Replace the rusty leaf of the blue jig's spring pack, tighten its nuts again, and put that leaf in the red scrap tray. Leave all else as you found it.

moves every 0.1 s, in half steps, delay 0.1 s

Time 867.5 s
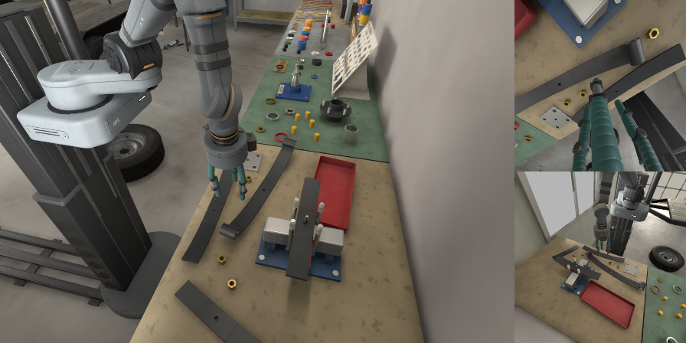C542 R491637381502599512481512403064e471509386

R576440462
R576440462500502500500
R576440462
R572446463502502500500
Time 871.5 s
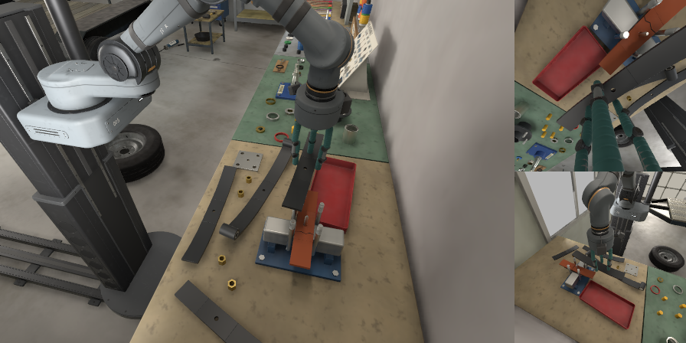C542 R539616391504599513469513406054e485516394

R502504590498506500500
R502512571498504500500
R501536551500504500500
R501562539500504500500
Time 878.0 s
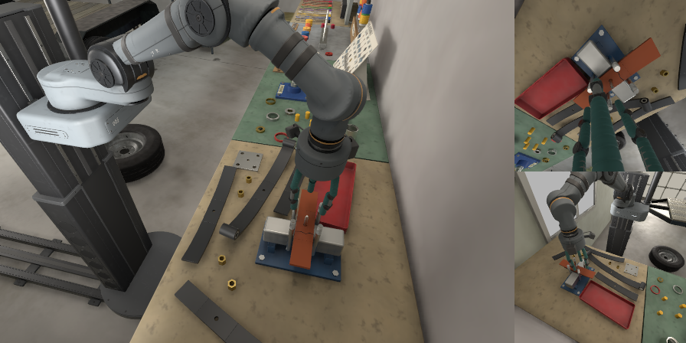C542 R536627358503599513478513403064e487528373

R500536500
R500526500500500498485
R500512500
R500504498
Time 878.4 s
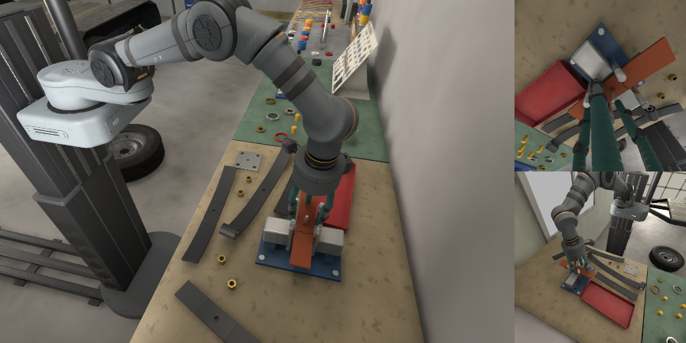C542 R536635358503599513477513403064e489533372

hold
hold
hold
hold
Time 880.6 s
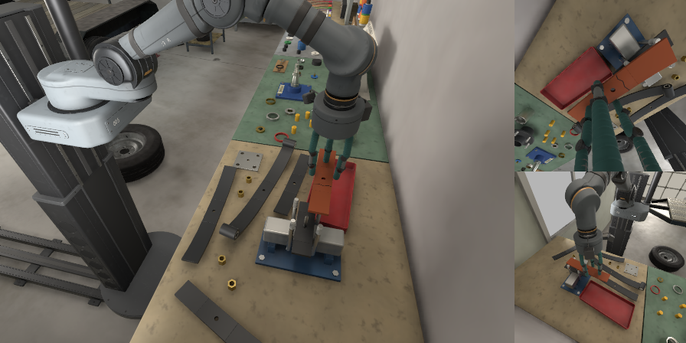C542 R549615380507599511473512404053e490525389

R540506567499506494500
R529516555499504494500
R525542546499504494500
R524568544
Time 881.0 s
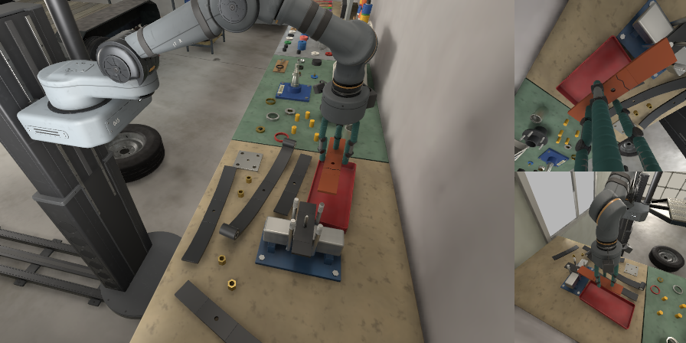C542 R559618396511599510470513406053e494529399

R526586543498502498500
R524594542497502497500
R519592537
R514576526
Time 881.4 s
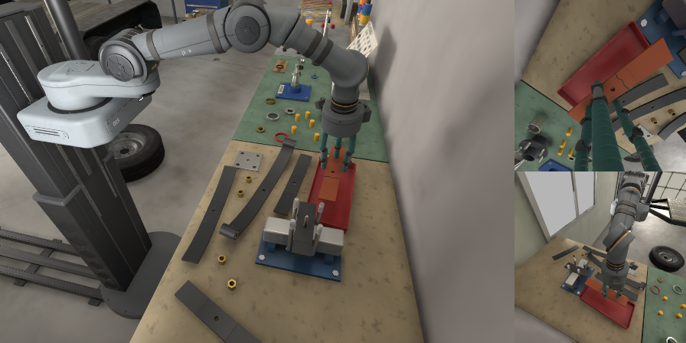C542 R564636406513599509468513406054e499542405

R509552514
R505534505
R500514502
hold
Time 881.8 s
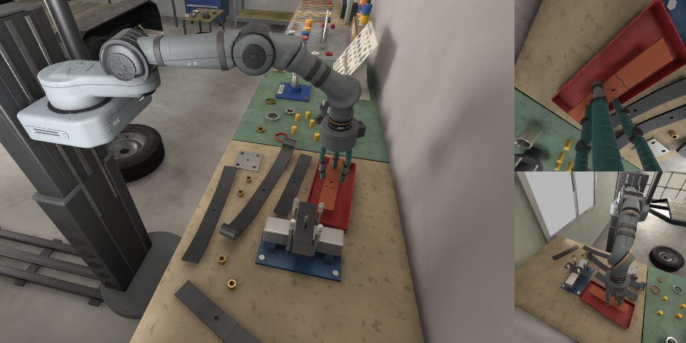C542 R567650410514599509468513406053e502554407

R498496498
hold
R500496498498502500500
hold
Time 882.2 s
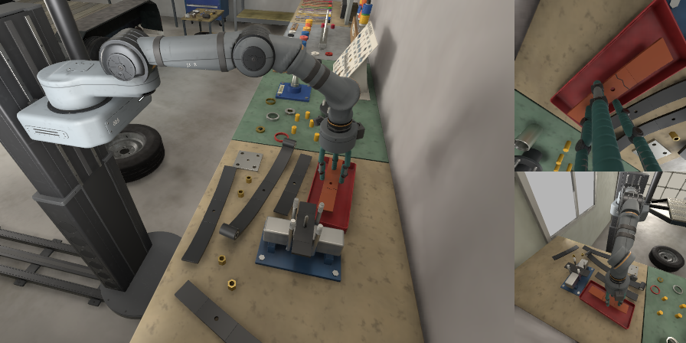C542 R567650410514599509468513406053e502554408

R498500500
R498512500
R500522500
R500526500
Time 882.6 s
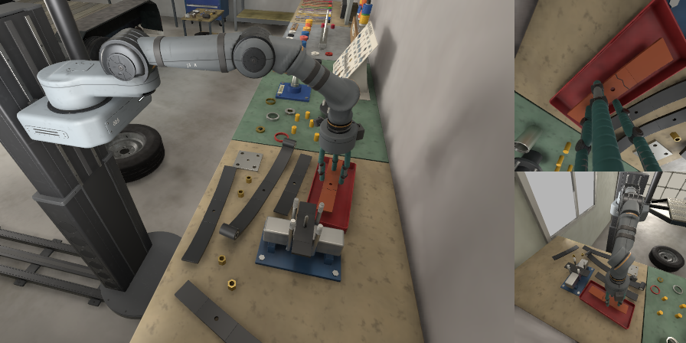C542 R566652410514599509467513406053e502556408

R500526500
R500518500
R498508498
hold
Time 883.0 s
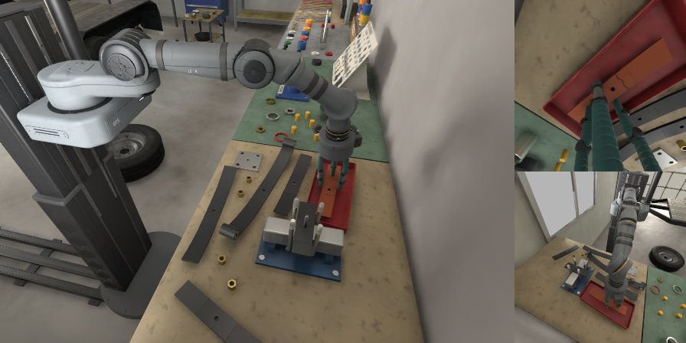C542 R567658410514599509467513406053e502562408

hold
R500496500
hold
hold
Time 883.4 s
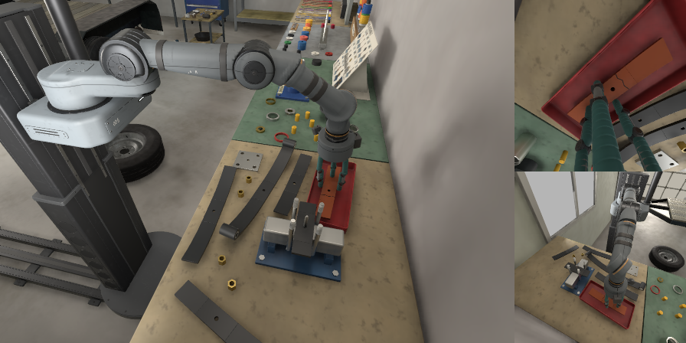C542 R567659410514599509467513406053e502562408

hold
R500498500
R500502500
R498506500
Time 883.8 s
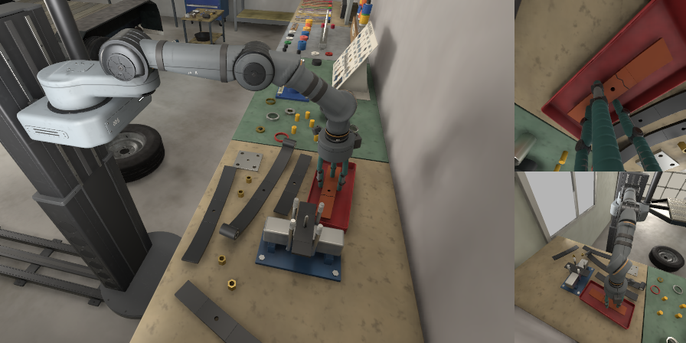C542 R567659410514599509467513406053e502563408

R498510498
R498512498
hold
hold
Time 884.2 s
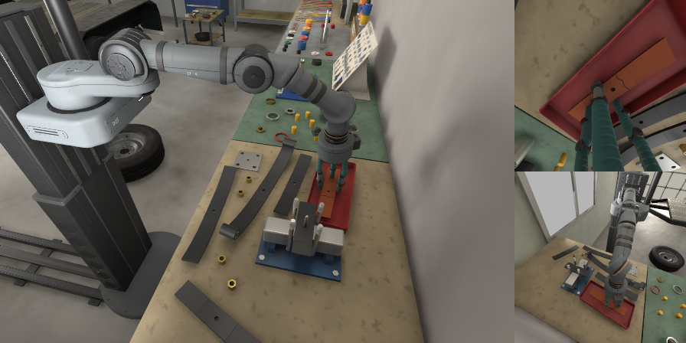C542 R567660410514599508467512406053e502565408

hold
R500500500
hold
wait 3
R500500500500500500510
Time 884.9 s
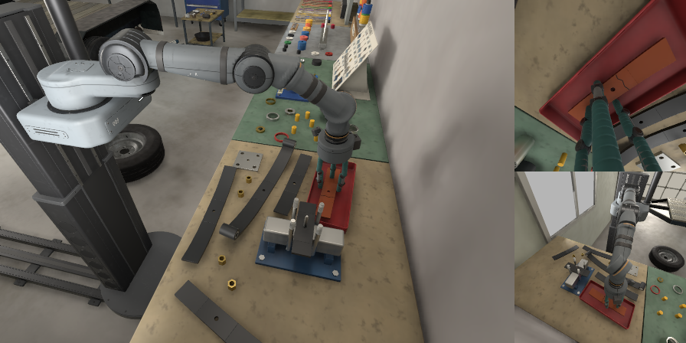C542 R567660410514599508467512406053e502565408

R500498500500500500507
R500480500
R500460500500502500500
R497444495500504500500
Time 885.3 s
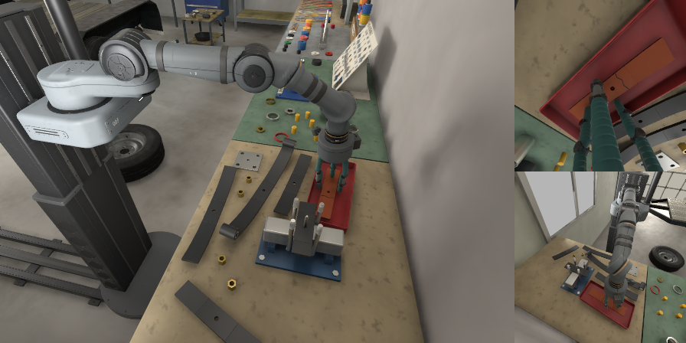C542 R567657410514599508467513406061e502560408

R491438486500508500500
R476436467500518502500
R459436446500526502500
R450436431500534502503
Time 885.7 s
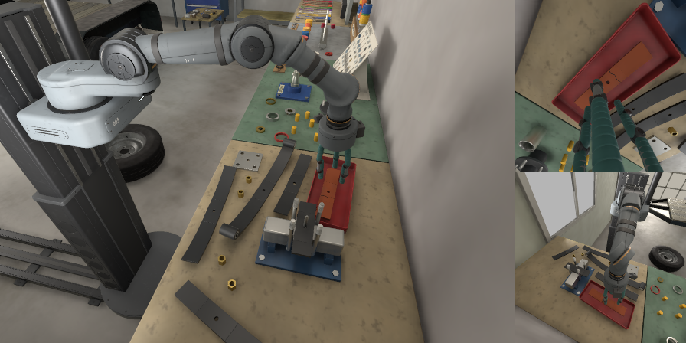C542 R564646406515599507460513409061e501547406

R446438426503538503500
R446440426503540503500
R446440426501542504500
R447440428501540506500
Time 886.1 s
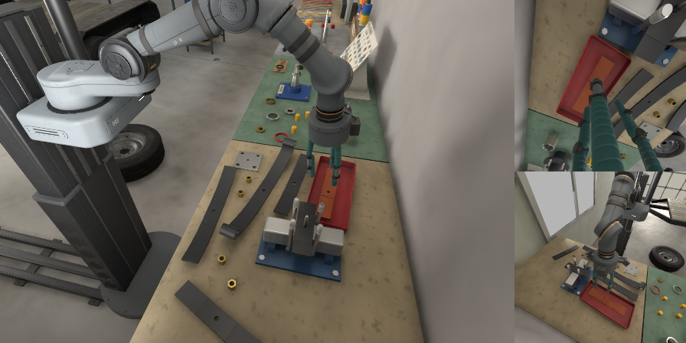C542 R553632390516599505437514424064e493527399

R446442426501540506500
R443452421501540504500
R443466419501538504500
R440480415503540503500
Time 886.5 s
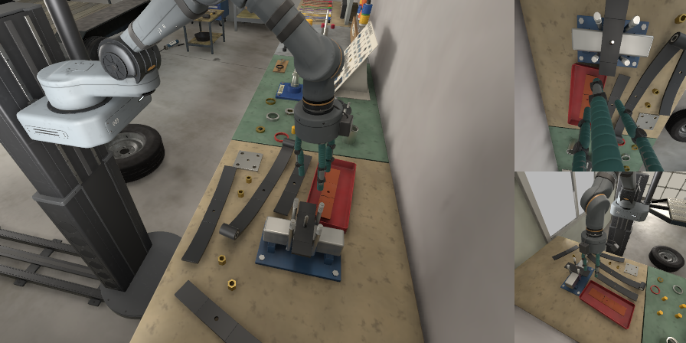C542 R541619374515599501417514447064e483515392

R439492411502540502500
R436502408500540502500
R435506412503540503500
R437510412502540502500
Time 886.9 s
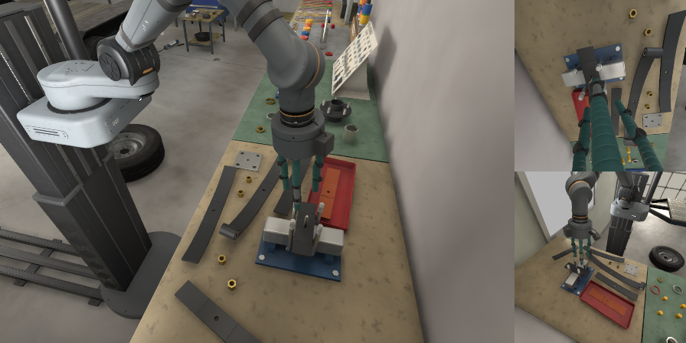C542 R527617355514599498404514474064e475511383

R439516413502540502500
R442532417500538502500
R446546424500538502500
R449558430502540500500
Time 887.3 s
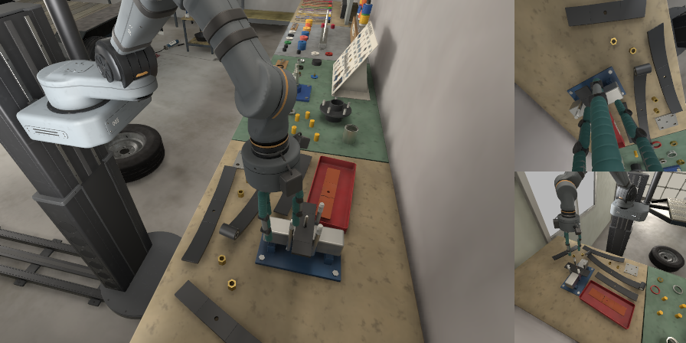C542 R513621336513599496401513505064e470512371

R451564431502540500500
R449568430500540500500
R451568429500538500500
R451568431500538500500
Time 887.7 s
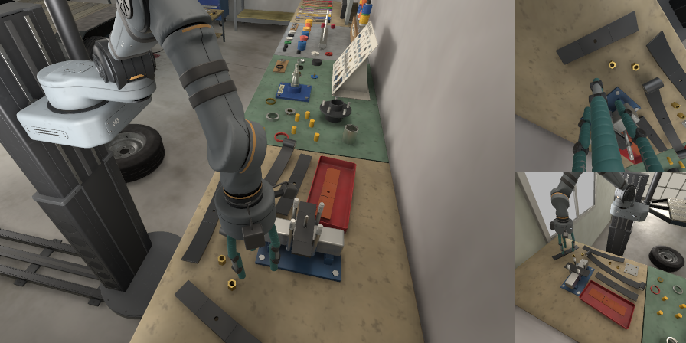C542 R502635321511599495407512535064e468520358

R451566431500536498500
R457560438500526498500
R461554447500516500500
R476542465
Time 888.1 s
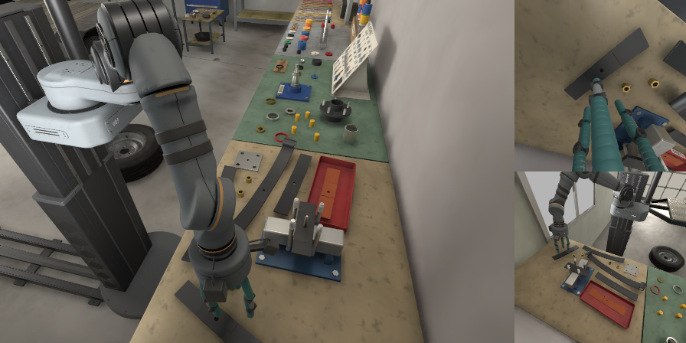C542 R491649306510599493419512557064e464531345

R487530480498502498500
R494514493
R498504498
hold
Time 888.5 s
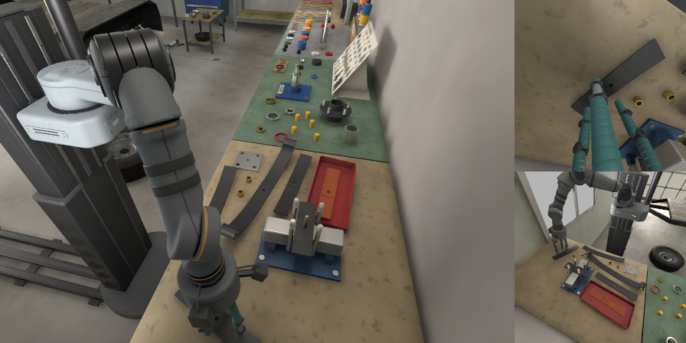C542 R487656301510599492421513560064e462537340

hold
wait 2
R502500502
hold
hold
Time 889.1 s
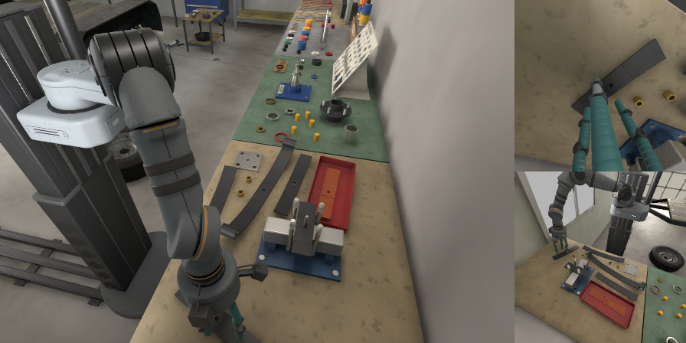C542 R487656301510599492421513560064e462537340

hold
R500514500
R502528500500502500500
R503532497
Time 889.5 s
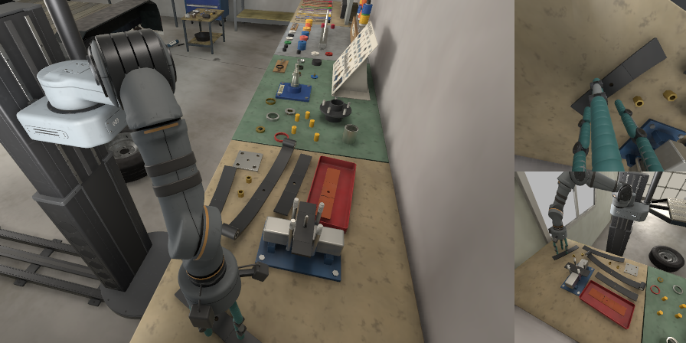C542 R488657301510599492421513560064e463538340

R502526498500500500485
R498514500
hold
hold
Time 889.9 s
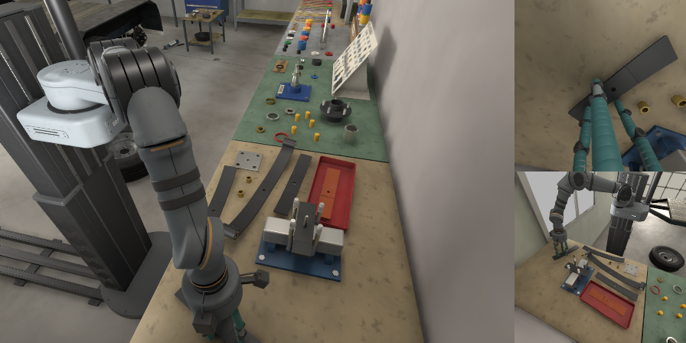C542 R488662300510599492421513560058e463543339

hold
hold
R499484504
R502462510
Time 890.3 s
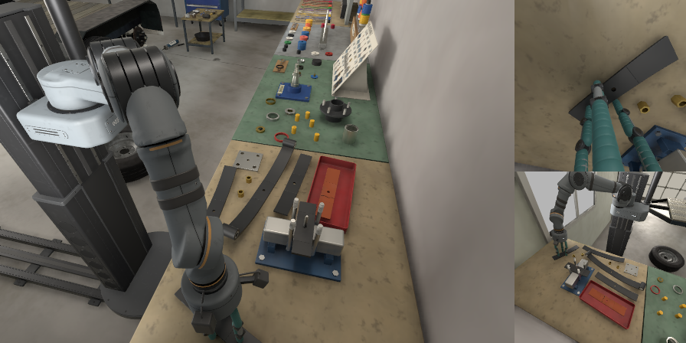C542 R488662300511599492421513560054e463542339

R517434519500492500500
R529420537500482502500
R534426540500472502500
R531440538500466502500
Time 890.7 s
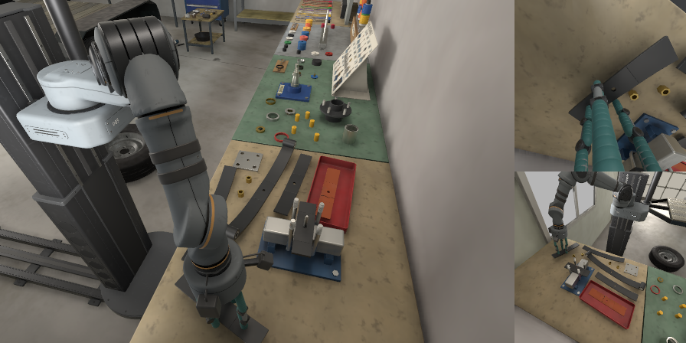C542 R491651305511599492418514555053e464533344

R528448533502464500500
R528448533502464500500
R524450533502464502500
R526450533500464500500
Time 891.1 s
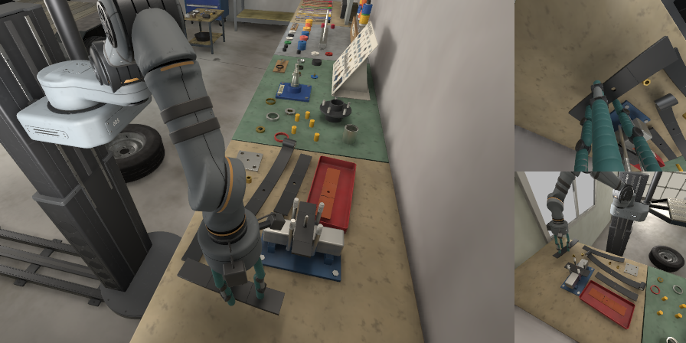C542 R498639312512599496406513531053e465524351

R527450531500464500500
R526450533500464502500
R526448531500464502500
R526450533502464500500
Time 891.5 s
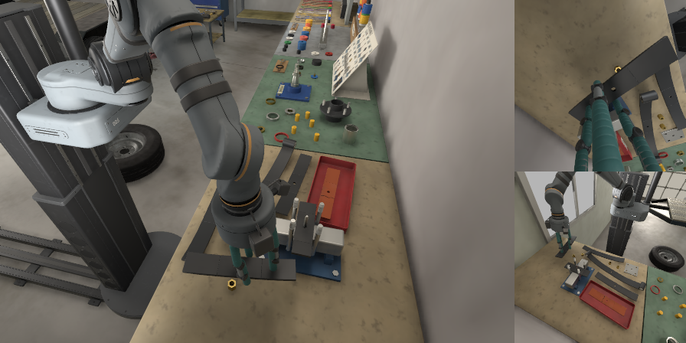C542 R505627320512599499401512500053e466516358

R526452533502464500500
R526454531500464500500
R526466531500464500500
R526478533500464500500
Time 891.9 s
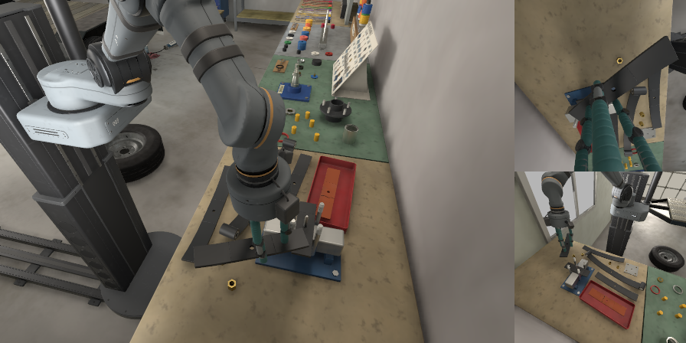C542 R510618327513599503404513476053e467513361

R526488533500464500500
R526492531500464502500
R526496531500464502500
R526498533500464500500
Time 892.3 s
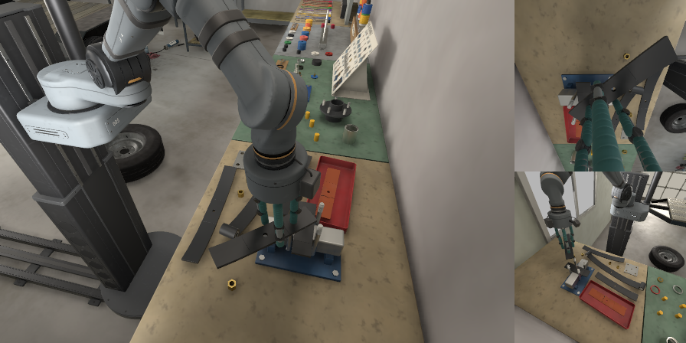C542 R516615334511599506414513450053e470513363

R526498533500464500500
R526496531500464500500
R526496531500464500500
R526496531500464500500
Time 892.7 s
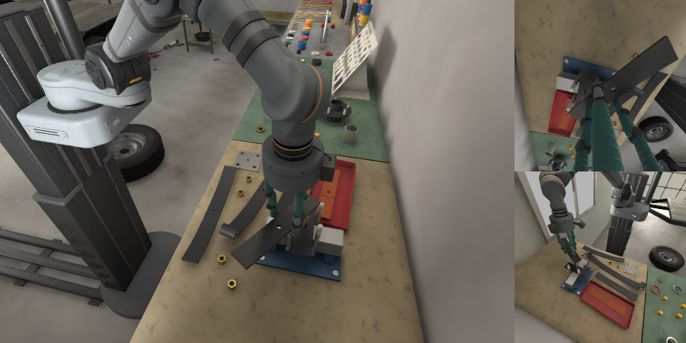C542 R522616341509599510432513428053e474515366

R526496531498466500500
R526496533498466500500
R526496535500464500500
R526498533500464500500
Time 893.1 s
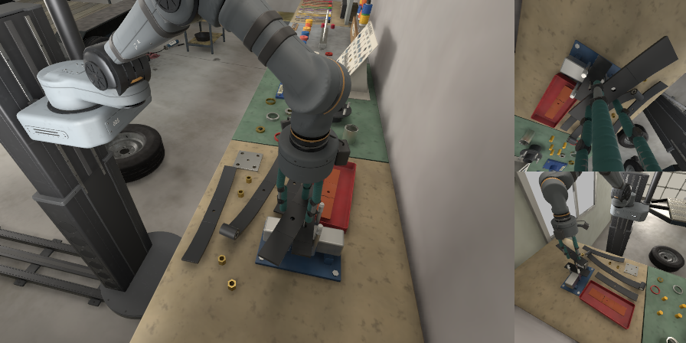C542 R528616348506599511454513412053e478518368

R528502535500470500500
R531508538500478500500
R523514530498488498500
R511516514498496498500
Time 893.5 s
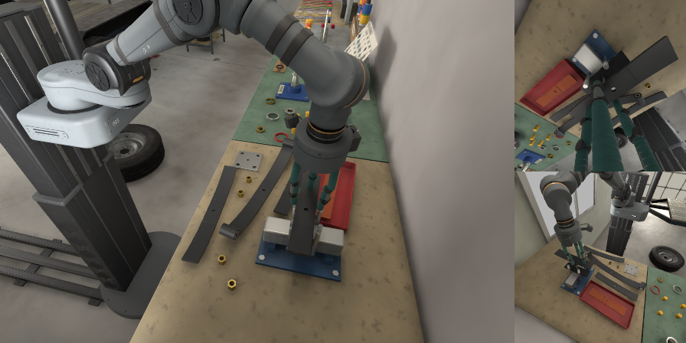C542 R536618357503599513477513404053e484524372

R501508504
hold
hold
hold
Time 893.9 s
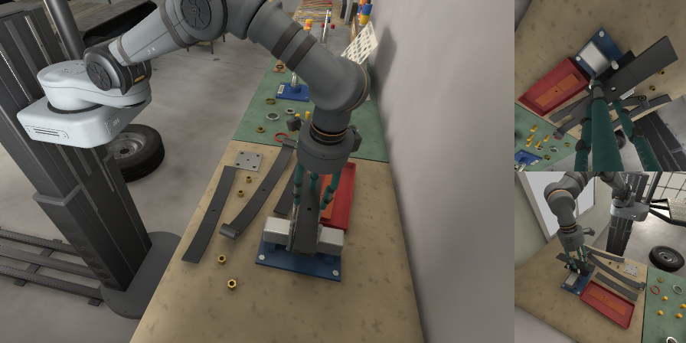C542 R536620357503599513477513403053e485524372

R500496500
R500498502498498500500
R501502504
R501504504
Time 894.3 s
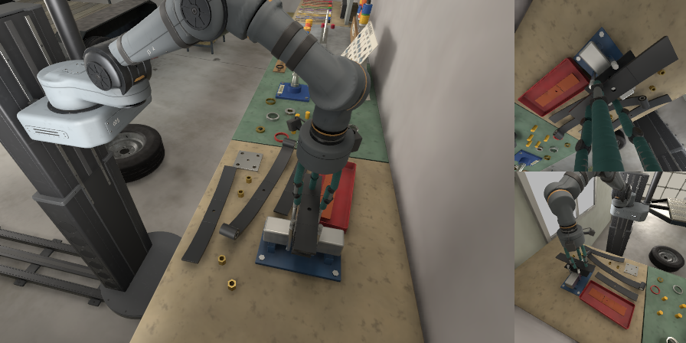C542 R537620358503599512478513403053e485525372

R498506502
R498506500
R498506500
R500506500
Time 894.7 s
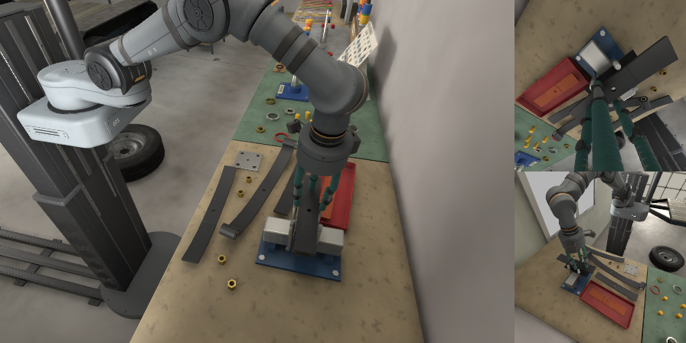C542 R537622358503599512478513403053e486525373

R500508500
R500508500
R498508500
R498506498
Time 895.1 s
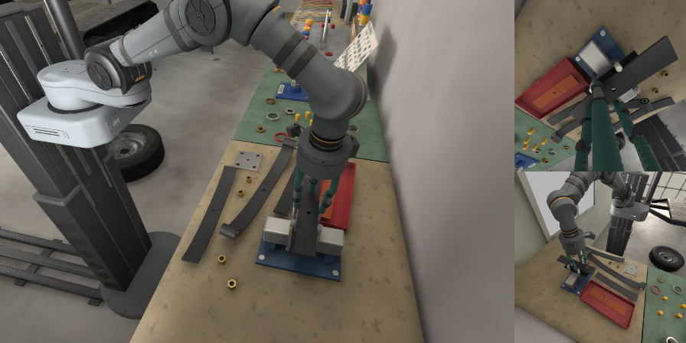C542 R537625358503599512478513403053e486527373

R498506498
R500508500
R502510500
R502508500
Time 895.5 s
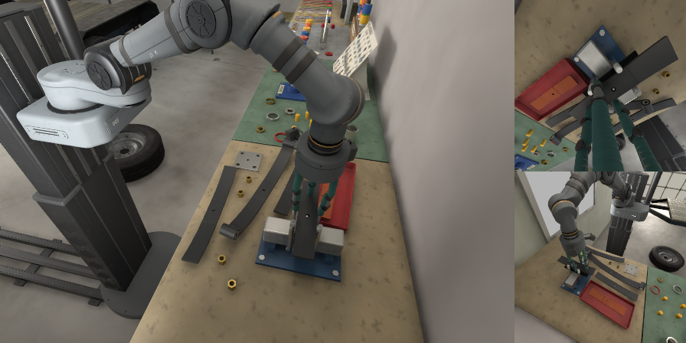C542 R536627358503599512478513403053e487528372

R502506500
R500508500
R502508500
R502508500
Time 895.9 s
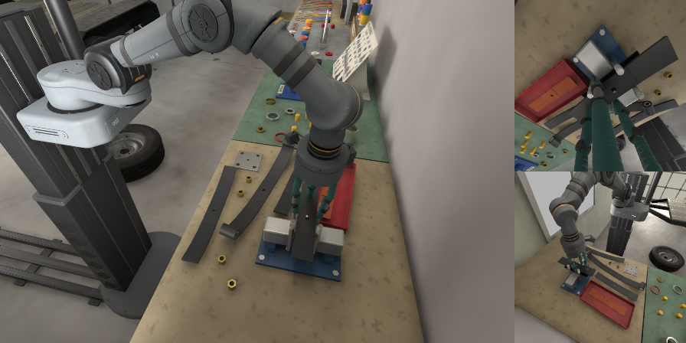C542 R536629358503599512478513403053e487529372

R502508500
R500508500
R502508500
R502508500
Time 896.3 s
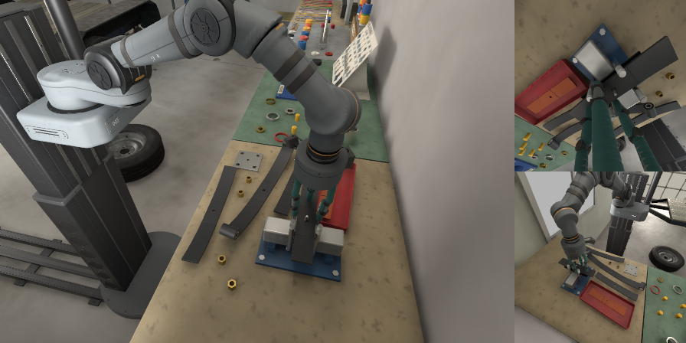C542 R536632358503599512478513403053e488530372

R502512500500500500505
hold
R500506498
R500508498
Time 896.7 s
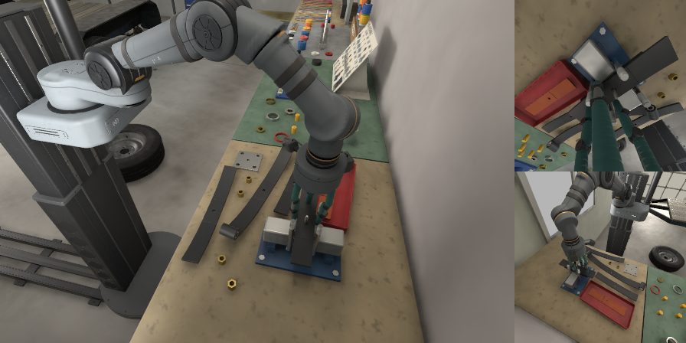C542 R537635358503599513478513403053e488532371

R500506500
R500500500500500500500
R500496500
hold
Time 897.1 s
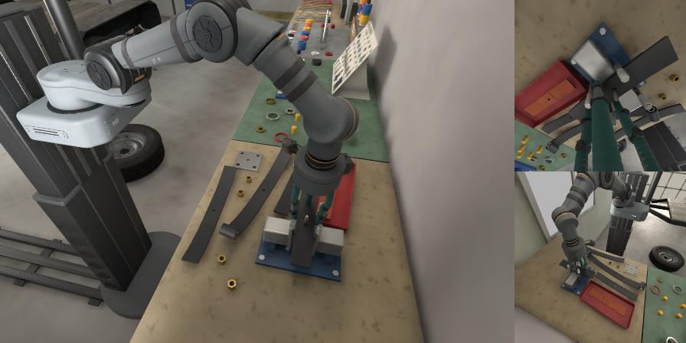C542 R536636358503599513478513403053e489532371

hold
hold
hold
R500498500498500500510
R500500500498498500500
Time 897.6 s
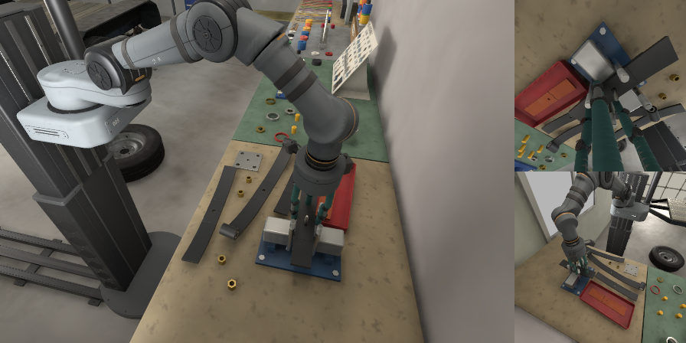C542 R537636358503599513478513403053e489532371

hold
R500502500
hold
R500488500
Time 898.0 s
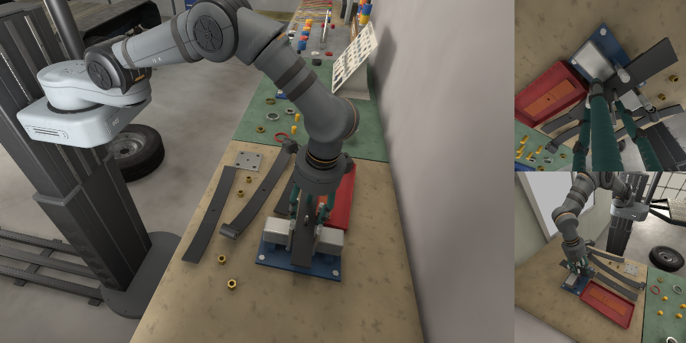C542 R537636358503599512479513403064e489532371

R498468500
R498444500
R500424500
R501428504
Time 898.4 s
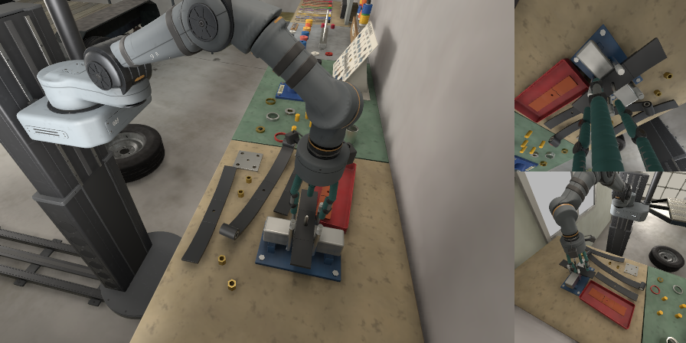C542 R537627358503599512479513403064e487529372

R501446512
R502470528500502500500
R503490551500504500500
R502504563500504502500
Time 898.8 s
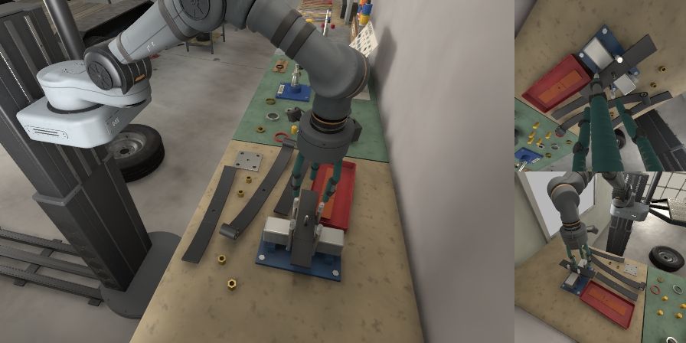C542 R537616364504599512477513404064e484521377

R502512563500504502500
R503526567500506500500
R504542579500508500500
R506554591500508500500
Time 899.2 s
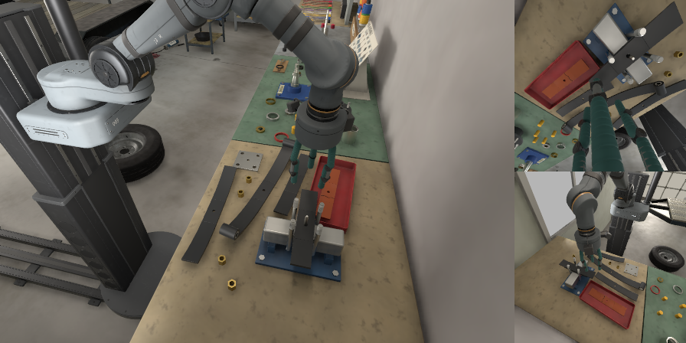C542 R538621377504599512473513404064e485519384

R507560595500508500500
R504562591500508500500
R503564587500508500500
R503566585500508498500
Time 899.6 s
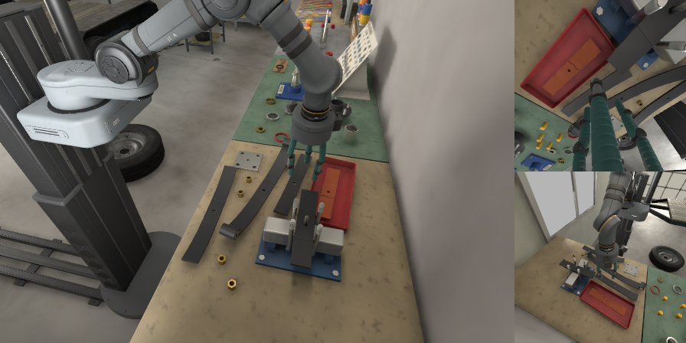C542 R539634398504599512467512406064e490523396

R505566587500508498500
R506562579500506500500
R503560567502506500500
R502552545
